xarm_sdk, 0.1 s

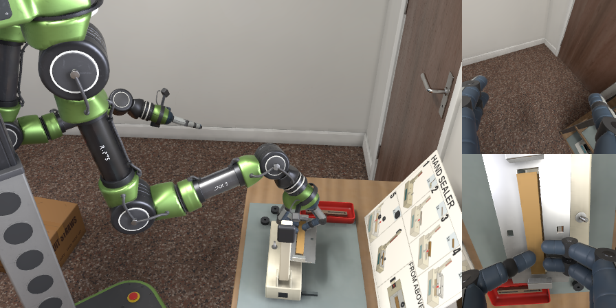R 508 -387 103, 2 -4 -100, -73 68 -4, 6, tips 0 -12 127, 12 11 130, -12 11 130. L 470 206 157, 78 26 -57, 31 -95 0, 126, tips 0 75 145, 12 -74 147, -12 -74 147. Base. Camera -88 -1039 1010, 41 69 -60, 84 -54 -3
right.set_servo_cartesian([507.8, -387.1, 103.3, -177.4, -0.7, -132.8])
right.set_gripper_position(42)
right.move_thumb(0.0, -12.1, 127.4)
right.move_index(11.5, 11.2, 129.8)
right.move_middle(-11.5, 11.2, 129.8)
left.set_servo_cartesian([470.2, 205.7, 156.6, -179.8, -54.9, 18.1])
left.set_gripper_position(850)
left.move_thumb(0.0, 75.2, 145.4)
left.move_index(11.5, -74.0, 146.5)
left.move_middle(-11.5, -74.1, 146.5)
base.move(0.0, 0.0, 0.0)

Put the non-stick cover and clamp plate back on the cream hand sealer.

right.set_servo_cartesian([484.5, -366.9, 99.5, -177.3, -1.2, -130.6])
right.set_gripper_position(0)
right.move_thumb(0.0, -6.4, 124.0)
right.move_index(11.5, 6.4, 127.3)
right.move_middle(-11.5, 7.4, 127.9)
left.set_servo_cartesian([470.3, 205.5, 156.6, -179.9, -55.0, 18.1])
left.move_index(11.5, -74.1, 146.5)
base.move(-0.1, 0.0, 0.0)
